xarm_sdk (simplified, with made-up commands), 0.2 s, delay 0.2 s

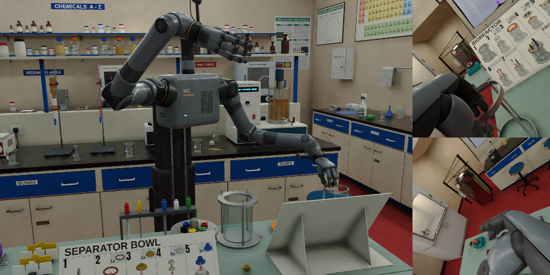R 646 -205 794, 35 91 -23, 84 -42 -35, 96, tips 17 -13 122, 29 106 123, 6 107 125, -18 107 121. L 538 455 165, 31 -10 -94, -90 28 -33, 22, tips 17 -27 123, 25 -66 125, 6 -66 124, -13 -40 67. Base. Camera 1495 -996 730, -78 59 -20, 61 79 -2
right.set_servo_cartesian([645.7, -204.8, 794.5, -123.2, -65.1, 9.3])
right.set_gripper_position(850)
right.move_thumb(16.9, -12.7, 121.9)
right.move_index(29.1, 106.0, 123.5)
right.move_middle(5.6, 107.0, 124.6)
right.move_ring(-18.0, 106.8, 121.1)
left.set_servo_cartesian([537.8, 454.6, 165.2, -160.8, 0.1, -107.2])
left.set_gripper_position(195)
left.move_thumb(17.2, -27.3, 123.3)
left.move_index(25.2, -65.7, 124.5)
left.move_middle(5.6, -66.1, 124.3)
left.move_ring(-13.1, -40.1, 66.7)
base.move(0.0, 0.0, 0.0)

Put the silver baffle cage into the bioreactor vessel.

right.set_servo_cartesian([645.6, -204.9, 794.4, -123.2, -65.1, 9.3])
left.set_servo_cartesian([537.7, 454.4, 165.2, -160.9, 0.1, -107.2])
left.set_gripper_position(100)
left.move_thumb(17.3, -33.0, 123.3)
left.move_index(25.0, -58.9, 124.6)
left.move_middle(5.6, -60.4, 124.3)
left.move_ring(-13.1, -40.1, 67.0)
